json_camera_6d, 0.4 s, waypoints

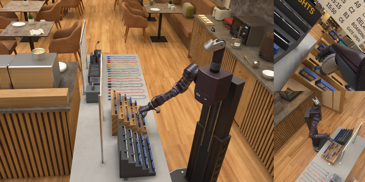R 25 207 1947, -30 82 49, -95 -20 -25, 19, tips 13 23 105, 20 55 105, 6 55 105, -8 34 56, -18 33 50. Base. Camera 1379, 4 -84 -54
{"arm": {"position": [0.025, 0.207, 1.947], "rotation": [0.112, 0.540, -0.834, -0.947, -0.196, -0.254], "gripper": 0.019, "thumb": [0.013, 0.023, 0.105], "index": [0.020, 0.055, 0.105], "middle": [0.006, 0.055, 0.105], "ring": [-0.008, 0.034, 0.056], "little": [-0.018, 0.033, 0.050]}, "base": [0.000, 0.000, 0.000]}

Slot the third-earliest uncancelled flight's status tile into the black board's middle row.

{"arm": {"position": [0.016, 0.180, 2.038], "rotation": [0.122, 0.542, -0.832, -0.959, -0.152, -0.239], "gripper": 0.019, "thumb": [0.013, 0.023, 0.105], "index": [0.020, 0.055, 0.105], "middle": [0.006, 0.054, 0.105], "ring": [-0.009, 0.034, 0.055], "little": [-0.018, 0.033, 0.048]}, "base": [0.000, 0.000, 0.000]}
